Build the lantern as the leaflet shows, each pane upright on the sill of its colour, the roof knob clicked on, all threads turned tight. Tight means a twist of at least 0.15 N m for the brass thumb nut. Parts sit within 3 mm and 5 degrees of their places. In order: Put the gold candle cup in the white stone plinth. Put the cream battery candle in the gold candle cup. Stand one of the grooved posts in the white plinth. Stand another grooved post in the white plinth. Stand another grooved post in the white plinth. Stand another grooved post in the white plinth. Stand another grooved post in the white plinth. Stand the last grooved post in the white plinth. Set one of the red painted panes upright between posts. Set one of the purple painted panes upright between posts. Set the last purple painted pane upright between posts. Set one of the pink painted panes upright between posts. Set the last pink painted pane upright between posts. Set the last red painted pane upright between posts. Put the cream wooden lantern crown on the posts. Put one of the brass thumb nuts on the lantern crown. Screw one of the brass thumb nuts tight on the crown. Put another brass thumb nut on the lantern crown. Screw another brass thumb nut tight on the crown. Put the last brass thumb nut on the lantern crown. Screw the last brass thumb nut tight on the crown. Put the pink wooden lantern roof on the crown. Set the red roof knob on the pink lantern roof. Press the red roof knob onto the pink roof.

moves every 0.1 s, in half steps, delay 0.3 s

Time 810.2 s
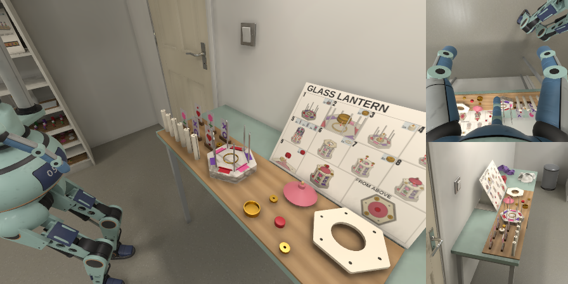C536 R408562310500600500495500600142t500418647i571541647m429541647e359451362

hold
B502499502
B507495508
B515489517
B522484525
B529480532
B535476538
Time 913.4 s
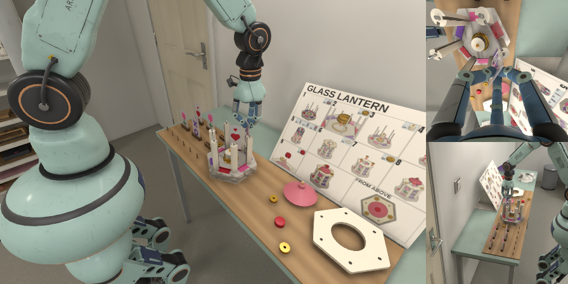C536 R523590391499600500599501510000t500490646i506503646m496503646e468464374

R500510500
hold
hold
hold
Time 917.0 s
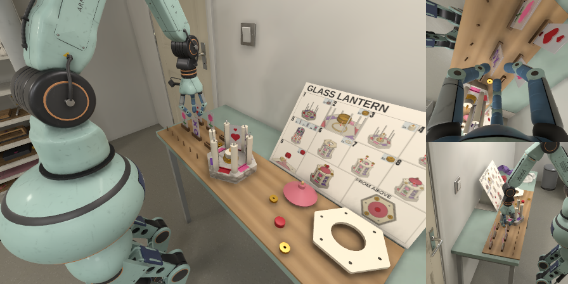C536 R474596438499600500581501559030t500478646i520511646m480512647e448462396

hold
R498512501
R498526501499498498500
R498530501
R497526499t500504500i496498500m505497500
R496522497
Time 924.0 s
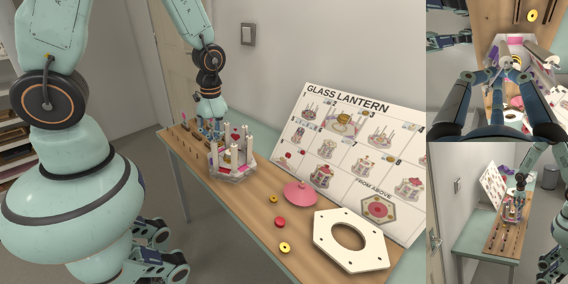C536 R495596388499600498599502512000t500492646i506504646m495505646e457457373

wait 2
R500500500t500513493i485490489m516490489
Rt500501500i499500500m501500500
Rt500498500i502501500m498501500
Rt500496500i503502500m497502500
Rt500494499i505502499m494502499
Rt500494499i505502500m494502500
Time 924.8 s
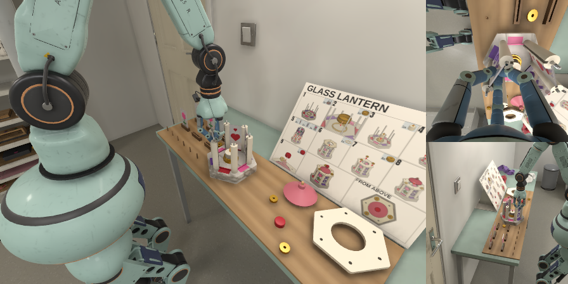C536 R495596388499600498599502512002t500490647i507505647m495506647e457457373

R500498500t500497500m495501500
R500482500
R500460500m498500500
R499448503t500501500
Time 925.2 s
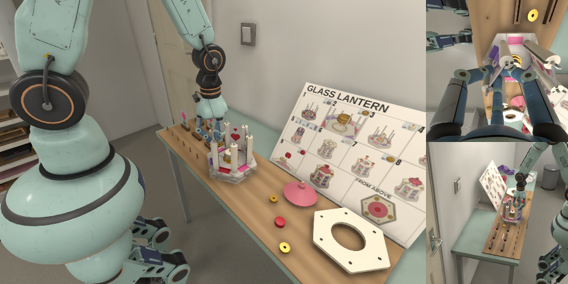C536 R495596388499600498599502512013t500484646i512508646m489508646e457457373

R499446507t500498500i503501500m497501500
R499458531500492500500t500493500i507503500m493504500
R496476563500484500500
R493498594501478502500
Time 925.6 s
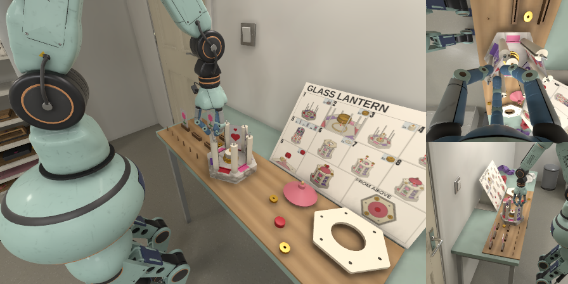C536 R495587388499600499599501512015t500484646i513508646m487508646e451454371

R490512615501472502500
R489522622503470501500i501501500
R490528626504470498500
R491532623504472498500
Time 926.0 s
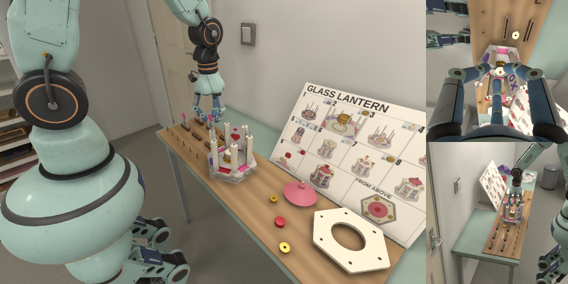C536 R493583404499600498597502525029t500477647i519511646m480511646e447453373

R490534621503472501500
R491534608503474501500
R492532587502478499500
R495526564504484498500
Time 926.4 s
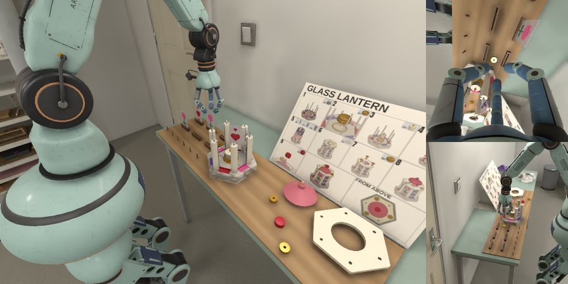C536 R491590434499600498588501548030t500477647i520512646m480512646e453463392

R497522541504490500500
R500514520
hold
R500500500
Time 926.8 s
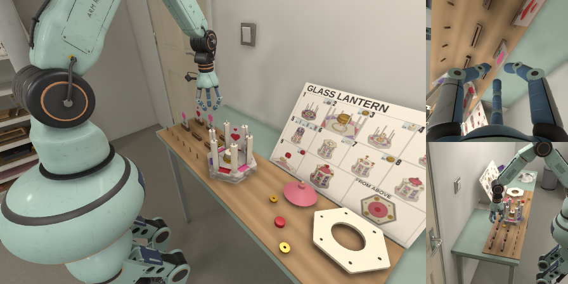C536 R490596449500600499581501559030t500477647i520512646m480512646e455470401

R499500498500500500500
hold
hold
hold
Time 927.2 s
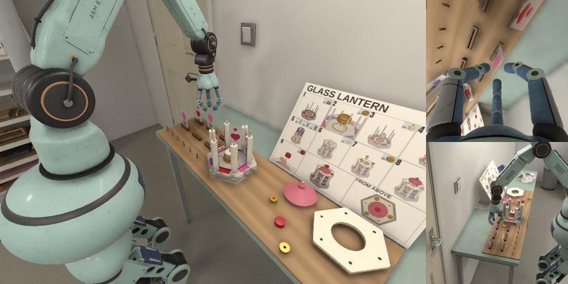C536 R490597450500600500581500559030t500477647i520512646m480512646e456470402

R500512500
R501524502
R500528500
R497524499t500505500i496498500m504498500
R497522499
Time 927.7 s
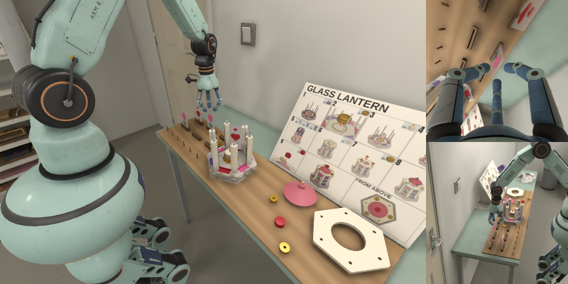C536 R490599450500600500581500559030t500477647i520512646m480512646e457472403

R499518498t500505500i496497500m504497500
R500510500t500505500i496497500m504497500
Rt500505500i496497500m504497500
Rt500505500i496498500m504498500
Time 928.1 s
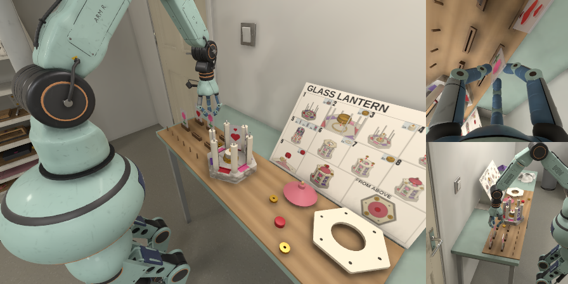C536 R489604450500600500581501559023t500481647i517510647m483510647e458474404

Rt500505500i495498500m504498500
Rt500505500i496498500m504498500
Rt500505500i496497500m504497500
Rt500500499i495497500m505497500
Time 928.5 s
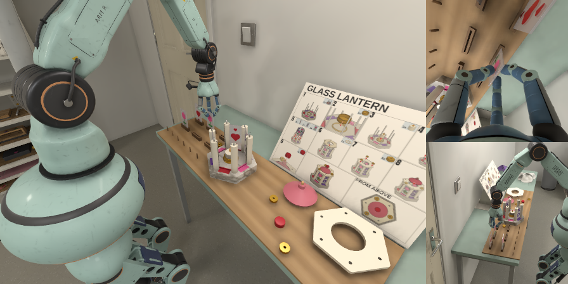C536 R489605450500600500581500559011t500488647i512507647m488507647e458474405

Rt500499499i500499499m505497499
Rm506496499
Rt500507497i493496496m506496496
Rt500517491i481489488m516490488
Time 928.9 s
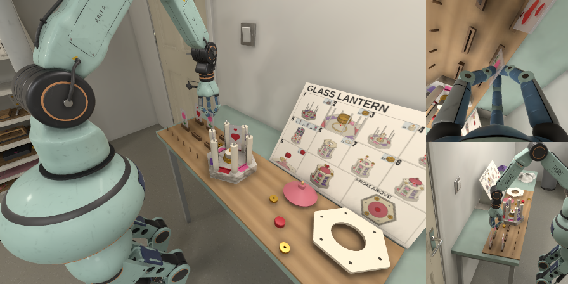C536 R489605450500600500581500559005t500488647i509505647m491505647e458474405

Rt500524486i472484479m526484477
R500496500t500525484i472483476m528483474
R500476500t500524485
R500452500i473483476m527483475
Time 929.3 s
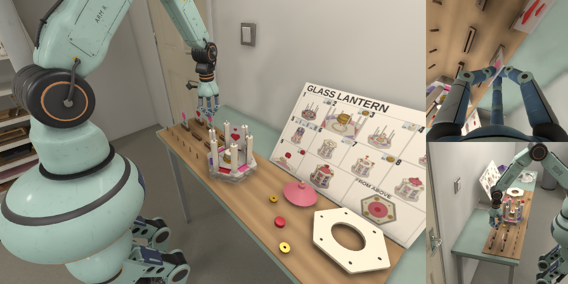C536 R489605450500600500581500559000t500490646i506504645m494504646e458474405

R501430497
R503416492500504500500
R512410468500520500500
R522412439500536500500
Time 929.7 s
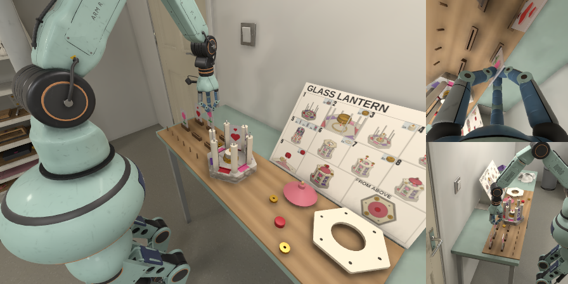C536 R489597450500600500581500559000t500491646i505504645m495504646e456471403

R532418417498550501500
R536426406498558501500
R538436401498562501500
R540442396498564501500
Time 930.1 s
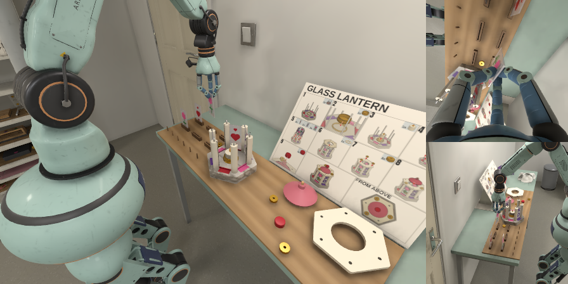C536 R494576438500600500593500537000t500491646i505504645m495504646e449458387

R542448392498566501500
R542454390498568501500
R542460388497570499500
R544470387497570499500
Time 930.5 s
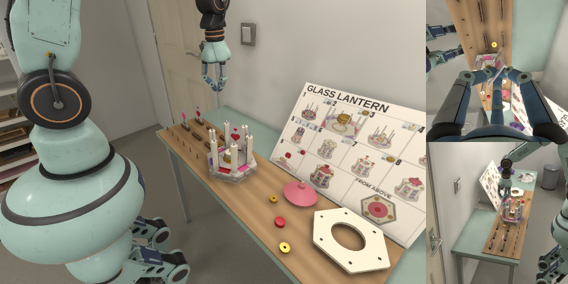C536 R502563415500600501599501490000t500491646i505504645m495504646e444452373

R544484387498570501500
R543498394498566501500
R533522419497552499500
R521542446497534499500
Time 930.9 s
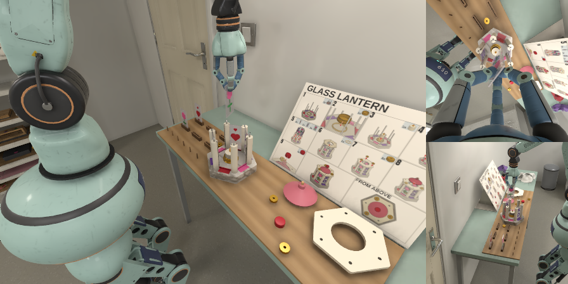C536 R511556394500600501584501446000t500491646i505504645m495504646e441449367

R511544471497518499500
R504534489
R502518499
hold
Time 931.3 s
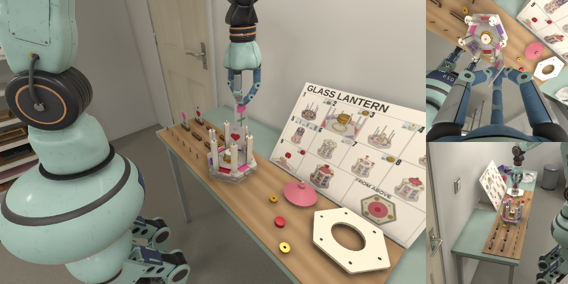C536 R517562378500600501561501421000t500491646i505504645m495504646e445450364

hold
hold
hold
hold
hold
